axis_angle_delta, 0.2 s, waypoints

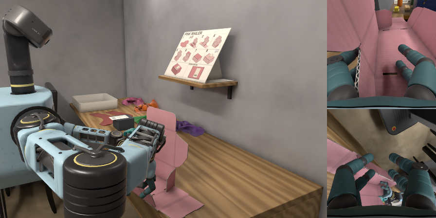R 315 -192 103, -4 39 -92, -88 42 22, 28, tips 18 -22 131, 19 22 131, -19 22 131, -19 -22 131. L 465 92 32, 21 -95 -25, -98 -19 -9, 61, tips 18 39 131, 19 -39 131, -19 -39 131, -19 39 131. Base. Camera 42 -861 528, 47 85 -24, 87 -49 0

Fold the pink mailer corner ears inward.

right position: -0.5 -1.3 -2.8; rotation: 0.35 -0.35 0.87 19.0; thumb: 0.0 0.0 -0.1; index: 0.0 0.1 0.0; middle: 0.0 0.1 0.0; ring: 0.0 -0.1 0.0
left position: -0.1 -0.1 -1.4; rotation: 0.54 -0.83 -0.10 2.2; gripper: 6.2; thumb: 0.0 0.0 0.0; index: 0.0 0.0 0.0; middle: 0.0 0.0 0.0; ring: 0.0 1.1 0.0
base: 0.0 0.0 0.0
